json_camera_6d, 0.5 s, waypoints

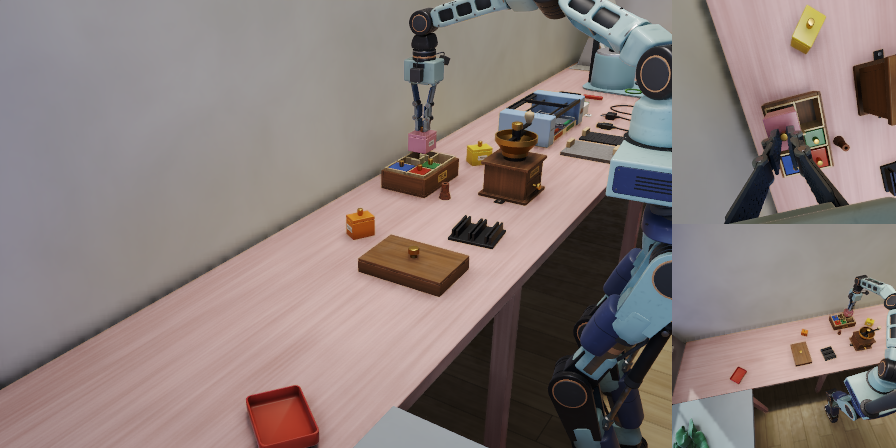R 246 -284 1929, 3 91 42, 82 22 -54, 12. Base. Camera 1504, -3 -90 -43
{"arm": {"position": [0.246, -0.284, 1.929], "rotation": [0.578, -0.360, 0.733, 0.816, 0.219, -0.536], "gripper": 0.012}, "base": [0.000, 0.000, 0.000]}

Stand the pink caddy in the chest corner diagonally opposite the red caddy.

{"arm": {"position": [0.246, -0.251, 1.946], "rotation": [0.576, -0.360, 0.734, 0.817, 0.217, -0.535], "gripper": 0.000}, "base": [0.000, 0.000, 0.000]}
